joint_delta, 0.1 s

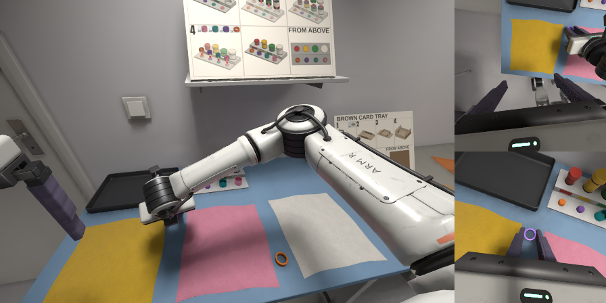R joints 97 12 -113 97 -117 69 97, 542 -22 21, 50 -2 -87, -5 -100 0, 31. L joints 123 45 -98 107 -63 98 -117, 398 189 240, 0 0 -100, 0 -100 0, 128. Torso joints 299. Base. Head -25 32. Camera 151 -38 490, 77 -36 -53, -42 -91 0

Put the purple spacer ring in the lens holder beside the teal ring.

R502501501501502501499490 B500500500 E501501
